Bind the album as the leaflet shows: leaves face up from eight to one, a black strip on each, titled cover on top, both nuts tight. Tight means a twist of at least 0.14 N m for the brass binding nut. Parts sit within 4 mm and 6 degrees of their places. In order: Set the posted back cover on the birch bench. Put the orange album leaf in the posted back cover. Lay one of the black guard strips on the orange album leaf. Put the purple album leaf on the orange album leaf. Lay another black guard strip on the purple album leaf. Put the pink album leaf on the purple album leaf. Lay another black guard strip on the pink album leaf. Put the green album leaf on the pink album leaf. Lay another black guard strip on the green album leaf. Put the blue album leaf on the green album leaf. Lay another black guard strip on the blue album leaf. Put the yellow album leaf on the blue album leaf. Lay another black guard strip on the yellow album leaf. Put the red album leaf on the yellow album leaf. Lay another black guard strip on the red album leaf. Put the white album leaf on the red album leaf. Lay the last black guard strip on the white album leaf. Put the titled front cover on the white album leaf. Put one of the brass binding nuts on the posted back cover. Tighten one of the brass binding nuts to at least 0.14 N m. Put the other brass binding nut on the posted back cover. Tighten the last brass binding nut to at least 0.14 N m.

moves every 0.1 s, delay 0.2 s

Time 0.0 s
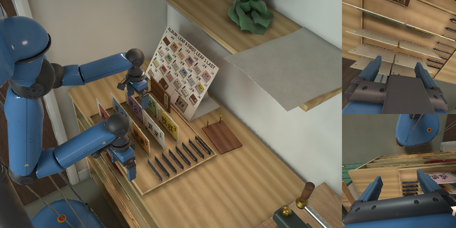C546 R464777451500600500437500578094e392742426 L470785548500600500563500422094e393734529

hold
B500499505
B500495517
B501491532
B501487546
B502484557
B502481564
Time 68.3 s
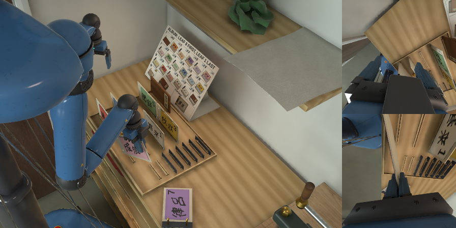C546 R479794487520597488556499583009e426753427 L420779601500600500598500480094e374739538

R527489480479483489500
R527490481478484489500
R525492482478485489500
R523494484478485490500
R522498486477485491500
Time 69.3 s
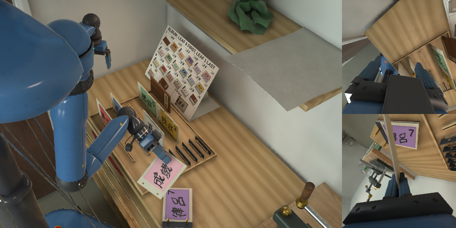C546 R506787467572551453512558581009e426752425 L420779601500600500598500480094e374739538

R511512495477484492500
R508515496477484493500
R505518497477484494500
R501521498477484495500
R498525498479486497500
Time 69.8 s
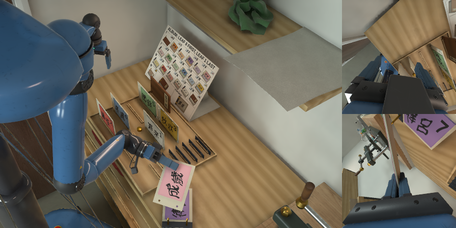C546 R513793464590519461503587550009e425751422 L420779601500600500598500480094e374739538

R496526499483489498500
R497522500490493499500
R499516500496497500500
R500509500
hold
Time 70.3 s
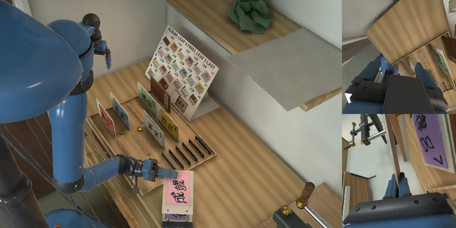C546 R512806464598503479501598518009e425752424 L420779601500600500598500480094e374739538

hold
hold
hold
R500499494
R499499488
R499500488
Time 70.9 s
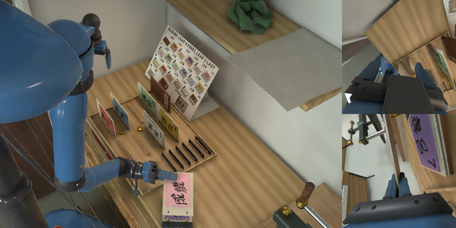C546 R512808464598503480500598518009e425752425 L420779601500600500598500480094e374739538

R499502490
R500502493
R500502497499500500500
R500503500
R500503500
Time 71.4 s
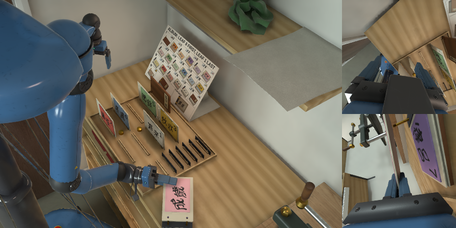C546 R512809458598503480500598518009e421751424 L420779600500600500598500480094e374739538

R500502500
R500502501
R500502501
R500503500
hold
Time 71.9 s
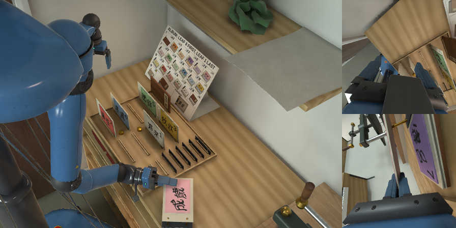C546 R512810459598503480500599517009e422751425 L420779601500600500598500480094e374739538

hold
hold
R499509498506500500500
R499517496511500500500
R500512497508500500500
